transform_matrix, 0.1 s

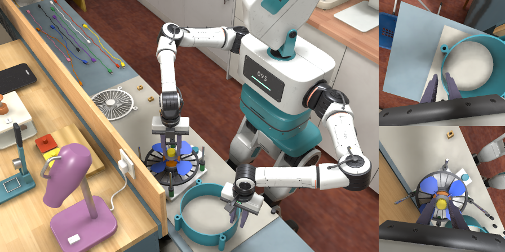R 507 -65 143, 0 0 -100, -80 60 -1, 42. L 466 279 75, 0 0 -100, 46 -89 0, 26. Base. Camera 1010 739 1272, -41 -56 -72, -81 58 1
right matrix: -0.603 -0.798 0.005 0.507 -0.798 0.603 -0.003 -0.065 0.000 -0.006 -1.000 0.143; gripper: 0.042
left matrix: 0.889 0.458 -0.001 0.466 0.458 -0.889 -0.001 0.279 -0.002 0.001 -1.000 0.075; gripper: 0.026
base: 0.000 0.000 0.000

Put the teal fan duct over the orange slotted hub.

right matrix: -0.603 -0.798 0.005 0.507 -0.798 0.603 -0.003 -0.064 0.000 -0.006 -1.000 0.142
left matrix: 0.889 0.458 -0.002 0.466 0.458 -0.889 -0.002 0.279 -0.002 0.001 -1.000 0.074; gripper: 0.000
